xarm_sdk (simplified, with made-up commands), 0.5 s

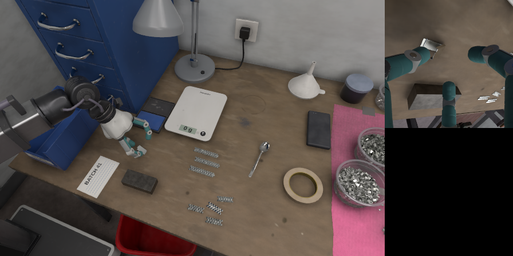R 407 499 53, 38 8 -92, 93 -1 38, 51, tips 0 -33 146, 29 17 147, -29 17 147. Camera 756 179 727, -26 52 -81, 93 37 -6
arm.set_servo_cartesian([406.6, 499.4, 52.7, 157.9, -4.7, 91.1])
arm.set_gripper_position(308)
arm.move_thumb(0.0, -33.5, 146.3)
arm.move_index(29.4, 16.9, 146.7)
arm.move_middle(-29.2, 17.0, 146.5)

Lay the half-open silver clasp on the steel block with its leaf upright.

arm.set_servo_cartesian([406.5, 499.6, 28.0, 157.8, -4.7, 91.1])
arm.set_gripper_position(306)
arm.move_thumb(0.0, -33.7, 146.4)
arm.move_index(29.1, 16.9, 146.9)
arm.move_middle(-29.0, 16.4, 146.6)
